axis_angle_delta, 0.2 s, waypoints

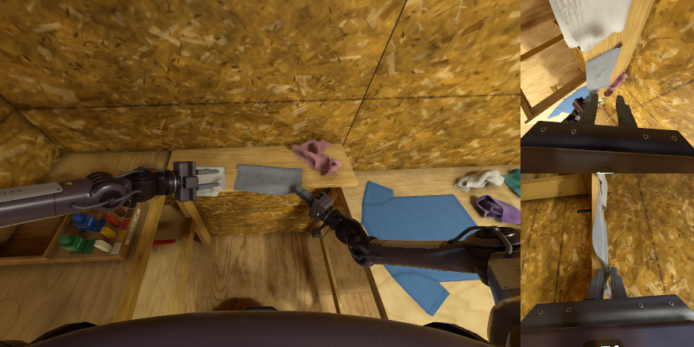R 542 -140 1012, 74 67 -2, 1 1 100, 12. L 520 144 1118, 47 -73 -49, 72 0 70, 30. Base. Head 0 52. Camera 131 0 1635, 62 0 -79, 0 -100 0

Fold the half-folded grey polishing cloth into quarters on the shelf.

right position: 0.0 0.0 -0.5; rotation: 0.44 0.82 -0.37 0.1
left position: 0.0 0.0 0.0; rotation: 0.39 -0.14 -0.91 0.1
base: 0.0 0.0 0.0
head: -0.1 0.0
